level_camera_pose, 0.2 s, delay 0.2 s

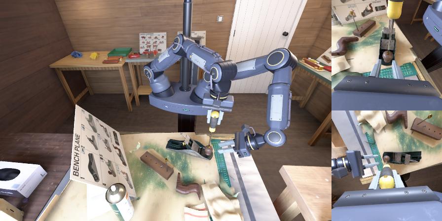R 187 436 503, 0 100 1, -96 -1 28, 32. L 238 590 481, -77 57 28, 34 0 94, 30. Base. Camera 670, -3 59 80, 100 5 0
R547609376500600501404499528032 L560647370423557528534500594030 B500500500

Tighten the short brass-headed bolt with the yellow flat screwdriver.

R547609376499600500420500440000
